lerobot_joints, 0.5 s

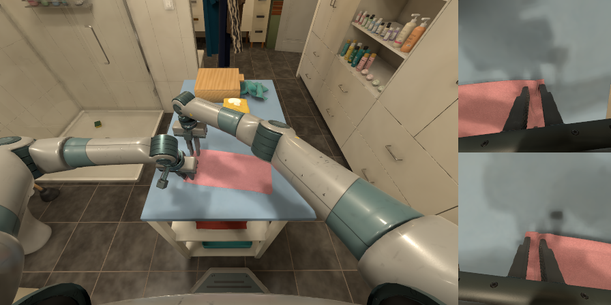R joints 69 -12 -76 49 -116 90 65, 652 158 15, -3 0 -100, -10 -99 0, 18. L joints 68 43 -92 125 52 -81 80, 523 170 17, 26 -5 -96, 10 99 -3, 22. Torso joints 768. Base. Head 0 50. Camera 132 2 639, 64 0 -77, 0 -100 0
{"right_j1.pos": 69.1, "right_j2.pos": -12.1, "right_j3.pos": -76.5, "right_j4.pos": 49.3, "right_j5.pos": -115.7, "right_j6.pos": 90.1, "right_j7.pos": 65.1, "right_grip.pos": 14, "left_j1.pos": 68.3, "left_j2.pos": 43.2, "left_j3.pos": -92.3, "left_j4.pos": 125.0, "left_j5.pos": 51.9, "left_j6.pos": -80.7, "left_j7.pos": 79.5, "left_grip.pos": 17, "t1.pos": 768.2, "forward.pos": 0.0, "left.pos": 0.0, "turn_left.pos": 0.0, "pan.pos": 0.0, "tilt.pos": 49.9}

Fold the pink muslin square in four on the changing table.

{"right_j1.pos": 69.0, "right_j2.pos": -12.1, "right_j3.pos": -76.5, "right_j4.pos": 48.9, "right_j5.pos": -115.5, "right_j6.pos": 90.3, "right_j7.pos": 64.6, "right_grip.pos": 7, "left_j1.pos": 68.2, "left_j2.pos": 42.5, "left_j3.pos": -92.4, "left_j4.pos": 124.8, "left_j5.pos": 51.8, "left_j6.pos": -81.2, "left_j7.pos": 80.0, "left_grip.pos": 6, "t1.pos": 767.9, "forward.pos": -0.2, "left.pos": 0.0, "turn_left.pos": 0.0, "pan.pos": -0.1, "tilt.pos": 49.9}
